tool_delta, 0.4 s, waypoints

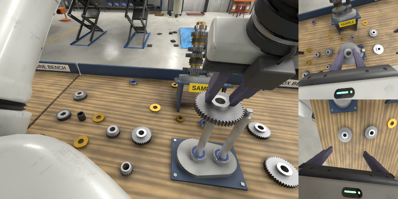R 460 314 200, 0 100 0, 35 0 94, 128. L 151 191 232, 10 89 44, 98 0 -22, 38. Base. Head 40 40. Camera 455, 0 65 76, 100 0 0

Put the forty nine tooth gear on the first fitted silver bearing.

R500500500 L443499610500500500463 B500500500
